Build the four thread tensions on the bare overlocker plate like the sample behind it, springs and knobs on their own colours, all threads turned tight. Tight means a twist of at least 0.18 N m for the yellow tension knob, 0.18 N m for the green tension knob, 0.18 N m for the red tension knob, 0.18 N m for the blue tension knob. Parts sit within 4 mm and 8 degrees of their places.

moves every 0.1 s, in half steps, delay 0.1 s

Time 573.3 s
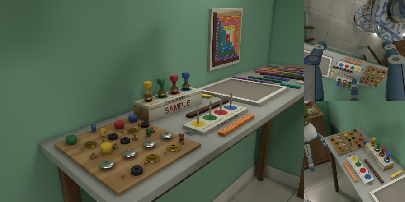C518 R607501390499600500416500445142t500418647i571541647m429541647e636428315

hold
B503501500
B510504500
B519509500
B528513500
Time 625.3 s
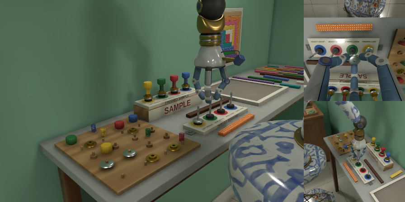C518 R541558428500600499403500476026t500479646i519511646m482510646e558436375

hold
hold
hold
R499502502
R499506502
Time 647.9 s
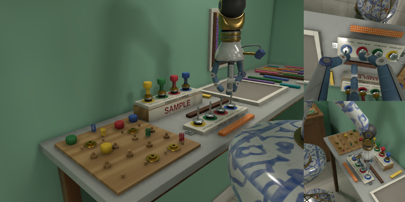C518 R557557442500600500408500460024t500480646i518510646m482510646e565440384

R427500408498456499500t500498501
R427500408497456501500t500497501
R428500406497458501500
R428500406499458502500
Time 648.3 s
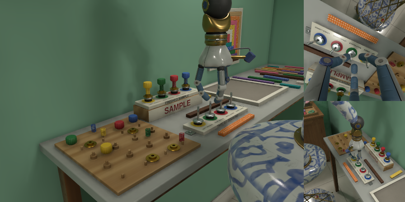C518 R542557423501600500425501434025t500479647i518510647m482510647e563435373

R427500408500458500500e486490457
R427500408500458500500e484492463
R427500408497458501500e485494468
R428500409497458501500
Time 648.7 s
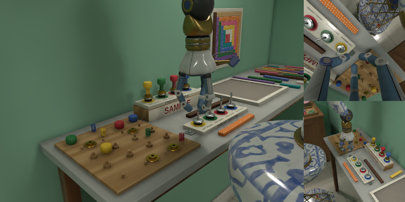C518 R526557403501600501448502414025t500479647i518511647m482510647e560432365

R431506413497458501500
R442524425499462502500
R457540445499468502500
R477542470499480502500
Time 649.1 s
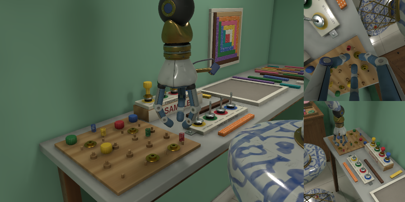C518 R513561387501600501475501403025t500479647i518511647m482510647e556433361

R491532489
R499516497499498502500
hold
R502500501
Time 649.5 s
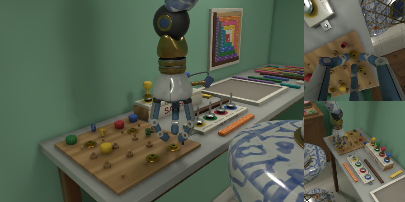C518 R511566384500600500481500402025t500479647i518511647m482510647e550435363

hold
hold
hold
R499508502
R499516502
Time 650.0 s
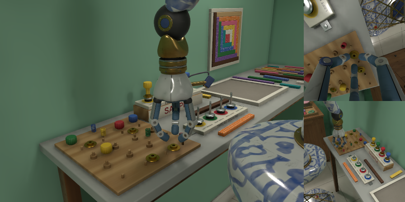C518 R511566384500600500481500402025t500479647i518511647m482510647e550435363

R497522501
R499522502
R500518500
R500514500t500503500i497498500m503499500
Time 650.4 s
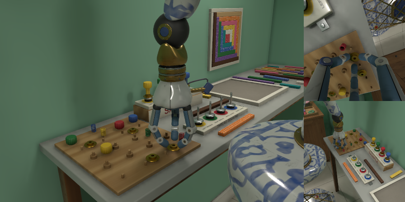C518 R511571385500600500481500402025t500479647i518511647m482510647e547437365

R500508500t500505500i495497500m505497500
R500504500t500505500
Rt500502499i498499499m502499499
Rt500505498i493496497m507496497
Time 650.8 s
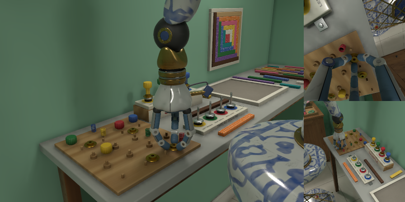C518 R511572384500600500481500402017t500484647i515508647m486508647e545438366

Rt500508497i490494495m510494495
Rt500509496i488493494m512494494
hold
R500500500
R500496500
R501486503500502500500
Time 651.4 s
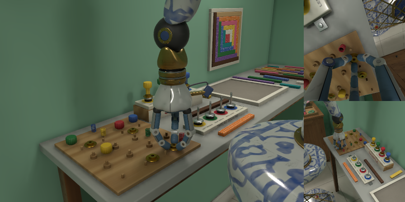C518 R511572384500600500481500402016t500485646i515508647m486508647e545438366

R503472507500508500500
R513448523500526500500
R526428544500548500500
R539434564500564500500
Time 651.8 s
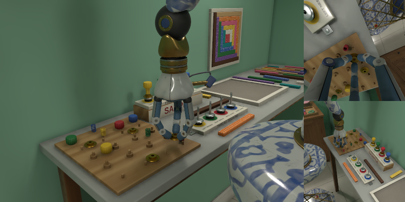C518 R512564388500600500469500405016t500485646i515508647m486508647e550435364

R546456579498570499500
R550480588499574497500
R552494588501574498500
R550500584501574498500
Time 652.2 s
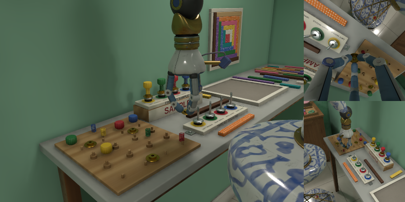C518 R522556404500600500426500433016t500485646i515508647m486508647e558432363

R546500576501570498500
R533500555501554498500
R518500531502536501500
R507500514502518501500
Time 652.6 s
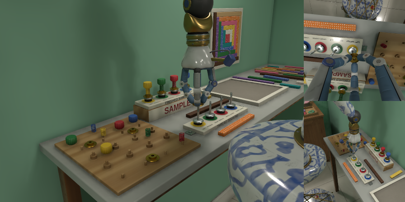C518 R530556417500600499404500471016t500485646i515508647m486508647e558434369

R502500504
R500500500501500498500e492500494
hold
hold
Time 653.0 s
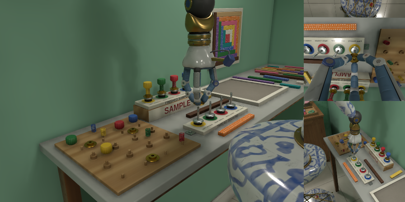C518 R531556419500600500403500476016t500485646i515508647m486508647e557435369

hold
R498502499
R498504499
R498506499
R500506500
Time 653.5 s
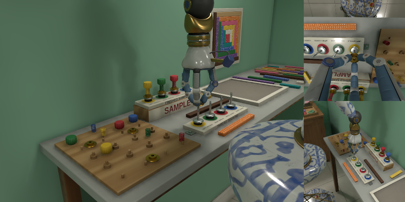C518 R531557418501600500403501476016t500485646i515508647m486508647e556435369

R500506500
R500504500
R500504500
R500504500
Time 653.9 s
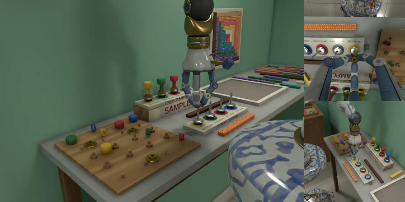C518 R531558418501600500403501476016t500485646i515508647m486508647e556435370

hold
hold
hold
R500510500
R500522500
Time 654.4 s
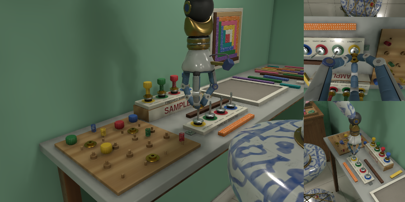C518 R531559418501600500403501476016t500485646i515508647m486508647e556435370

R500532500
R500536500
R500530500
R500522500m511493494
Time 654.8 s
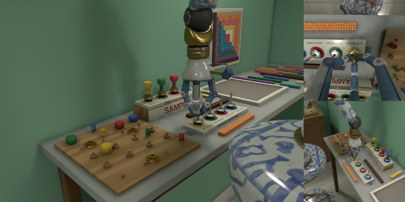C518 R531566418501600500403501476016t500485646i515508647m486508647e553438374

R500512500t500505498i492495496m507495496
Rt500499499i498499498m501499498
R500500500t500495500i503502500m496502500
Rt500494500i504503500m495503500
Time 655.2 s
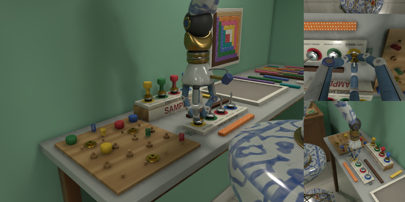C518 R531568419501600500403501476017t500484646i515508646m486508646e551439376

hold
R500500500i502501500
R500498500
R500488500t500501500
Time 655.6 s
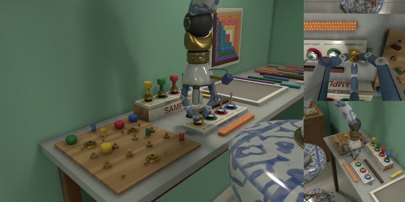C518 R531568418501600500403501476027t500478646i518511647m481511646e551439376

R500474500m501500500
R501456498
R500446500
R498458499500502500500
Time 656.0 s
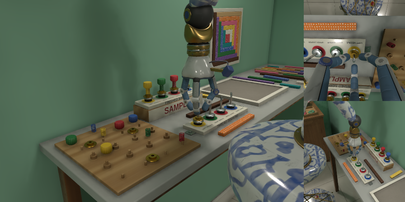C518 R531561418500600500403501476026t500479646i518511646m482511646e554437373

R491480499500504500500
R466496494498510499500
R436500488500516500500
R408500482500520500500
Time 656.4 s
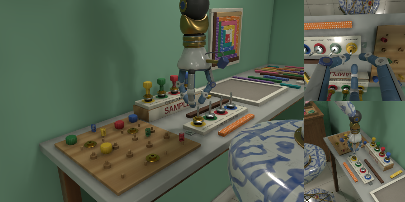C518 R526557418501600500402501481026t500479646i518511646m482511646e555435370

R392500479500520500500
R385502479500522500500
R385506479501522503500e437530490
R390522477501522503500
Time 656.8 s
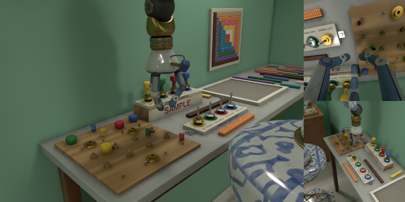C518 R504558414501600500400501496026t500479646i518511646m482511646e545439369

R399538479502520501500
R426542485500516500500
R457534493501510503500
R484518499501506503500
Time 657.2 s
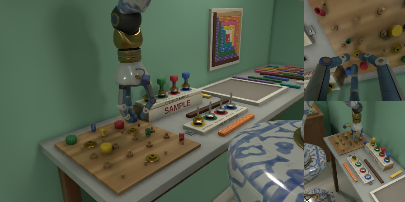C518 R485565410502600500400502509026t500479646i518511646m482511646e531448368

R496506499
hold
hold
R502508501
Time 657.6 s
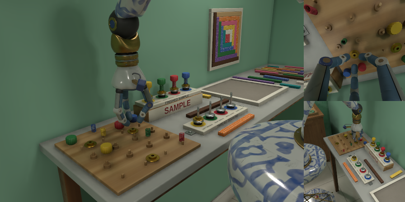C518 R484566410501600500401501511026t500479646i518511646m482511646e529450369

R502516501
R500522500
R500524500
R503520499
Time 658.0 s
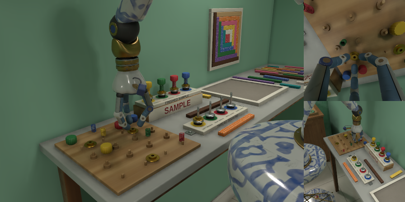C518 R484570410501600500401501511026t500479646i518511646m482511646e528451370

R502514501t500502500i498499500m502499500
R500508500t500504500i496498500m503498500
Rm504498500
Rt500504500i496498500m504498500
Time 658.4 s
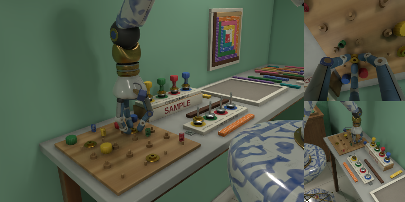C518 R484573410501600500401501511021t500482646i516509647m484510646e526453371

Rt500501500i498499499m501499499
R502502501t500504499i493496497m506496497
Rt500507497i490494495m510494495
Rt500508497i489494495m511493495
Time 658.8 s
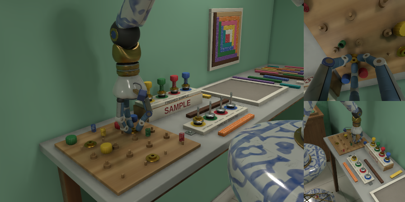C518 R484572410500600500401500511016t500485646i514508646m486509646e526453371

R500500500
R500498500
R502494501
R506486502t500505497i493496496m508496496
R522474507500496500500
R540464512500490500500
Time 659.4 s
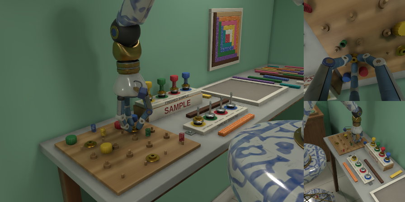C518 R485570410500600500401500510016t500485646i514508646m486509647e527452370

R567458523500486500500t500505498
R587456529498486499500
R596456533498484499500
R598458534498484499500t500506497i491495495m509494495
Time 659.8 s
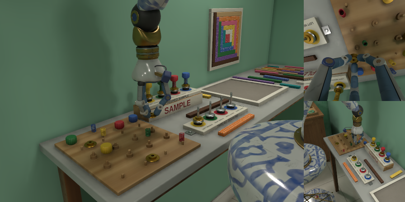C518 R500562415500600500400500501016t500484646i514508646m486509647e537444371

R598470534500484500500t500507497i490494495m510494495
R598484534500484500500i489494494m511494494
R598494534499484497500t500506497i491495495m509495495
R598498534499484497500t500507497i490494495m510494495
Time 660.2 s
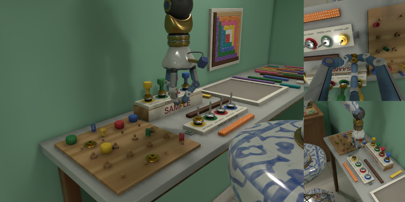C518 R520557422499600500401499489016t500484646i514508646m486508647e550438372

R594498531500486500500i489494494m511494494e532492509
R587500529500486500500i490494495m510494495
R562500522501488498500i489494494m511494494
R537500513499492497500t500505498i493496496m507496496
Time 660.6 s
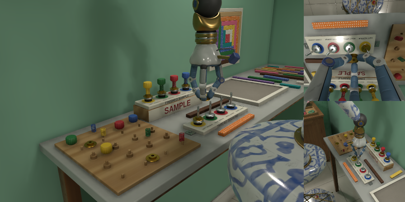C518 R539556428500600500402500479016t500484646i514508646m486508647e558436374

hold
R503500502
hold
R500500500
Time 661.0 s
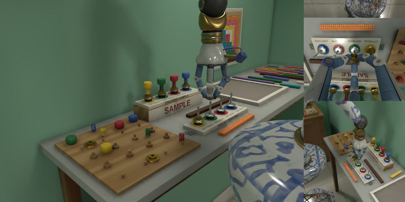C518 R542557429500600500403500476016t500484646i514508646m486508646e559436375

hold
R498502499
R497506498
R498506499
R500504500
R500504500
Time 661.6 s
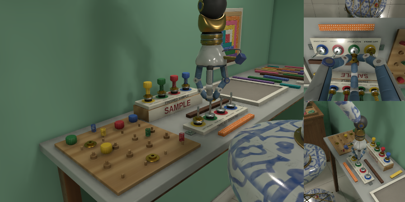C518 R541558429501600500403501476016t500484646i514508646m486508646e559436375

R500506500
R500506500
R500504500
hold
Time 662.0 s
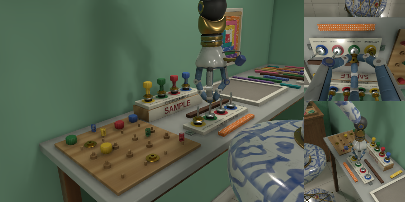C518 R541559429501600500403501476016t500484646i514508646m486508646e559437376

hold
hold
R500510500
R500522500
R500534500
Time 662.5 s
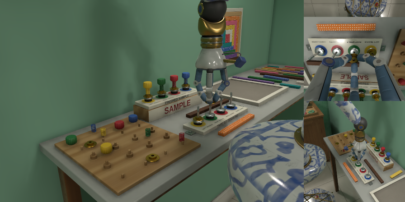C518 R541560429501600500403501476016t500484646i514508646m486508646e558437376

R500536500
R500530500
R500520500
R500512500t500503499i495497498m505497498
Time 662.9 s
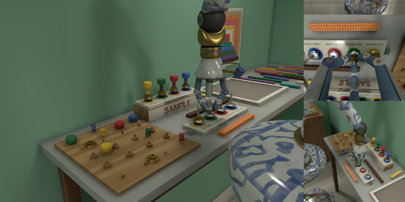C518 R541567429501600500403501476016t500484646i514508646m486508646e556440381

R501506498t500498500i500500499m500500499
Rt500495500i504502500m497502500
R500500500t500495500m496502500
Ri504502501
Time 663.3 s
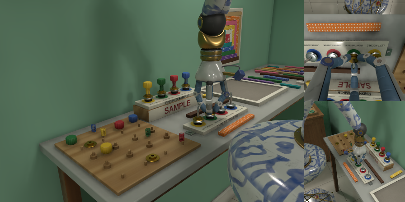C518 R541568429501600500403501476021t500481646i516509646m484509646e556441382

hold
R500498500
R500488500
R500474500
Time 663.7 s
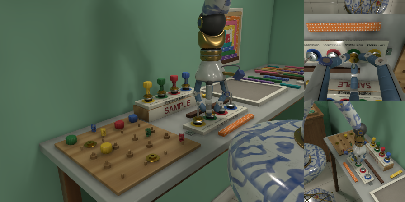C518 R541568429501600500403501476026t500479646i518510647m482510646e556441382

R501454498500498500500
R496444495500496500500
R484458477500490500500
R467480456500482500500
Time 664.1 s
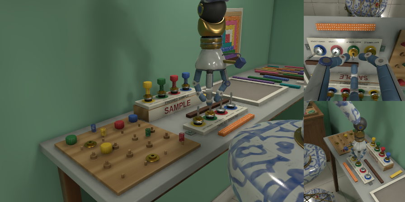C518 R541559428500600500403500474026t500479646i518510647m482510646e558437376

R449494432500474500500
R436498416500470500500
R429500407500468500500
R428500406497468501500
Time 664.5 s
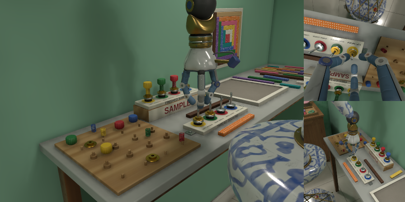C518 R529557413501600501410501457026t500479646i518510647m482510646e558434369

R428500406497468501500
R428500406499470502500
R428500406500470500500
R428504406500470500500
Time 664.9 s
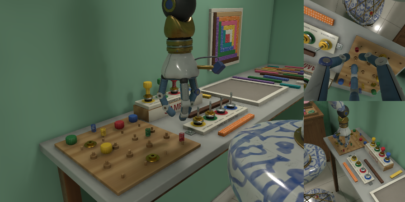C518 R514557394501600501422501438026t500479646i518510647m482510646e556433362

R430522410497468501500
R437540417497470501500e445520490
R457544442499476502500e448520492
R474534466499484502500
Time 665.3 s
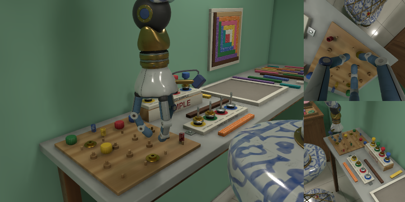C518 R501563376501600500437501422026t500479646i518510647m482510646e548435358

R489518488
hold
hold
hold
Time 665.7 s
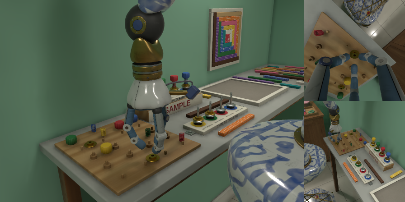C518 R498566373501600500441500419026t500479646i518510647m482510646e542437358

hold
R501508498
R501516498
R500524500
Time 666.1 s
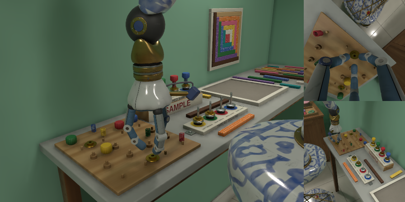C518 R498567373501600500441500419026t500479646i518510647m482510646e542437358

R502524501
R502520501
R500514500t500502500i498499500m502499500
R500508500t500504500i496498500m504498500
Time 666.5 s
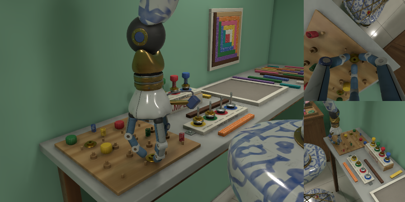C518 R498572373501600500441500419026t500479646i518510647m482510646e539440359

R500504500i496498500
Rt500499500i498499500m500501500
Rt500502499i496498498m504498498
Rt500505498i493496496m507496496
Rt500505498
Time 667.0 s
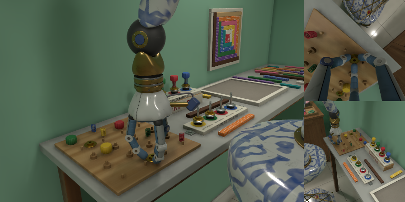C518 R498573373500600500441500419020t500482646i516509646m484509646e538440360

Rt500504498i493496497m507496497
R500500500t500504499i493496497m508496497
R500496500t500505498i491495496m509495496
R502492501i490495495m510495495
R502486504t500506497
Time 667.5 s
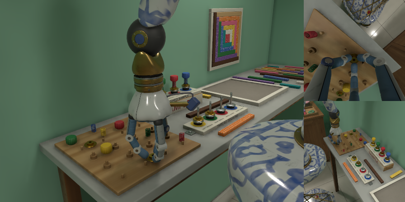C518 R498572373500600500441500419017t500484646i514508646m485508646e538440360

R513476516500506500500
R527464535500514500500
R546456557500520500500
R559454573500522500500
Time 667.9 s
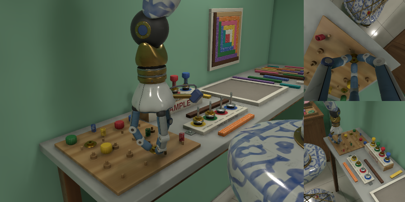C518 R501568377500600500437500422017t500484645i514508646m485508646e543437360

R567456580500524500500
R569460584501524498500
R569472584501524498500
R568484586501524498500
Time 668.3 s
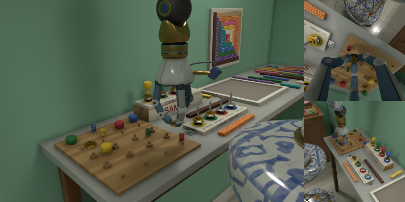C518 R514559393500600500425500434017t500484645i514508646m485508646e555433361

R568494586500524500500
R566498585500524500500
R567500583501524498500
R569500584501524498500
